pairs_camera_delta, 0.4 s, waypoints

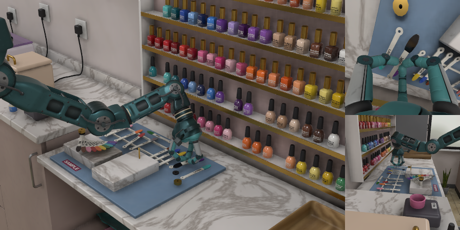R 48 155 1708, 0 90 43, -64 -32 69, 7, tips 0 -17 137, 7 4 136, -8 4 137. Base. Camera 1709, -1 -91 -43

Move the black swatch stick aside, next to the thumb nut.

position x=+0 y=-20 z=-9 grip=-3 thumb thumb_x=+0 thumb_y=+2 thumb_z=-1 index index_x=-1 index_y=-1 index_z=+0 middle middle_x=+2 middle_y=-1 middle_z=-1 | base forward=+0 left=+0 turn_left=+0.0
